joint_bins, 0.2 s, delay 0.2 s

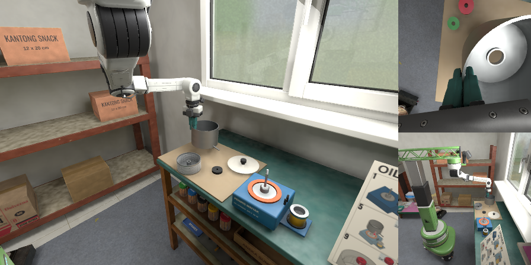R joints -74 63 93 83 -63 -84 151, 769 218 139, 0 1 -100, 31 -95 -1, 7. Torso joints 525. Base. Camera 91 -445 562, 66 61 -43, 67 -74 -2

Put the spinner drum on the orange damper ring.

128 130 124 152 126 114 97 1 128 128 128 128
